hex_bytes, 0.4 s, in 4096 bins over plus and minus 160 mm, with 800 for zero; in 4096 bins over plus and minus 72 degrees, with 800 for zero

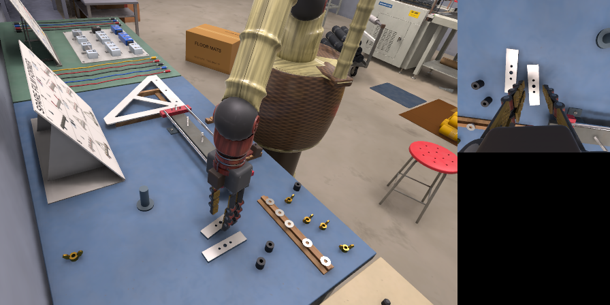R 46 563 459, 0 100 1, -71 0 70, 42. Base. Camera 605, 7 63 78, 99 -11 0

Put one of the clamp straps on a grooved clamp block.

8068018D48048077FFAE0800800800
